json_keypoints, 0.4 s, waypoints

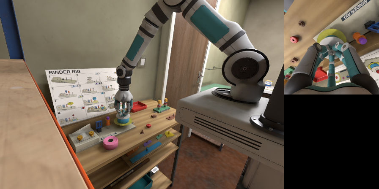R 547 143 97, 0 0 -100, 100 -1 0, 17, tips 0 -15 147, 15 -5 146, 10 14 147, -10 14 147, -16 -5 147. Base. Camera -32 563 458, 68 -66 -31, -68 -73 7
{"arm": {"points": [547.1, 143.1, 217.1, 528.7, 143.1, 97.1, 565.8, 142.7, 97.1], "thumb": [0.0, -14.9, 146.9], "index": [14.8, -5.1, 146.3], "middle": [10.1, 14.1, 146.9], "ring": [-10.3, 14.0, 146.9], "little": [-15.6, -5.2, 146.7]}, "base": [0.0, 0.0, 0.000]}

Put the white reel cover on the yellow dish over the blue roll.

{"arm": {"points": [546.8, 143.1, 216.8, 523.8, 143.2, 96.8, 570.4, 142.7, 96.9], "thumb": [0.0, -21.2, 146.7], "index": [20.4, -6.9, 146.1], "middle": [13.6, 18.5, 146.7], "ring": [-13.7, 18.5, 146.8], "little": [-21.4, -7.0, 146.5]}, "base": [0.1, -0.1, 0.000]}
